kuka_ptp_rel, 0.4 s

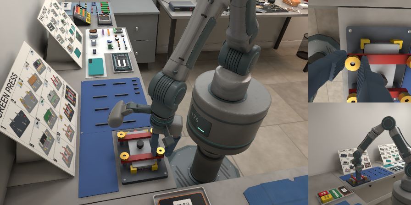R joints -19 25 117 -3 36 145, 481 149 58, 3 -3 -100, 84 -54 4, 25. Torso joints 106. Base. Camera 754 540 657, -41 -65 -64, -87 49 6

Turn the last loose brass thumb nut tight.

PTP_REL {A1 0.00, A2 -0.18, A3 0.37, A4 -0.09, A5 -0.73, A6 -3.69}
GRIP(40.3)
